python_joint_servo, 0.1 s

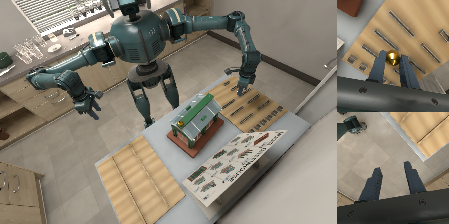R joints 97 74 -78 118 -79 106 -29, 370 -330 1092, 0 0 -100, 96 -27 0, 40. L joints 90 65 -93 90 89 -87 68, 477 396 974, 0 1 -100, -68 73 0, 24. Torso joints 424. Base. Camera 907 -94 1641, -58 11 -81, 36 93 -13
right.servo_j([1.693, 1.285, -1.362, 2.052, -1.387, 1.843, -0.499])
right.gripper.move(0.040)
left.servo_j([1.566, 1.141, -1.617, 1.578, 1.562, -1.522, 1.188])
left.gripper.move(0.024)
torso.move(0.424)
base.move(0.000, 0.000, 0.000)

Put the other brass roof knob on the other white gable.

right.servo_j([1.692, 1.286, -1.362, 2.052, -1.388, 1.842, -0.500])
left.servo_j([1.610, 1.076, -1.576, 1.671, 1.595, -1.600, 1.640])
left.gripper.move(0.000)
